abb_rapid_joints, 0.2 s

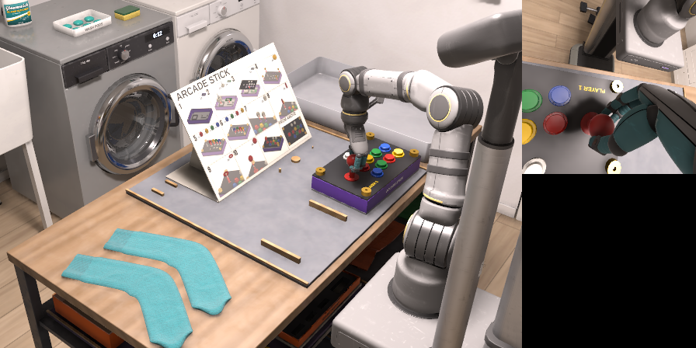R joints 82 22 60 98 -16 81 -158, 375 -218 117, 34 -30 -89, -67 59 -46, 31, tips 13 18 105, 18 62 106, 3 61 106. Torso joints 500. Base. Camera -305 1063 1023, 50 -66 -55, -79 -61 1
MoveAbsJ [82.4,21.5,59.5,97.6,-15.5,81.2,-158.3], vmax, fine, tool0;
g_MoveTo 30.9;
Set_thumb [13.2,17.8,104.8];
Set_index [18.0,61.7,105.9];
Set_middle [3.1,60.9,105.5];
Set_torso [499.7];
Set_base [0.0,0.0,0.0];

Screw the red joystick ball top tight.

MoveAbsJ [82.3,21.4,59.3,97.6,-15.3,81.1,-157.4], vmax, fine, tool0;
g_MoveTo 14.3;
Set_thumb [13.2,26.8,102.8];
Set_index [17.5,55.3,104.1];
Set_middle [3.1,59.8,104.5];
Set_base [0.0,-0.1,0.0];
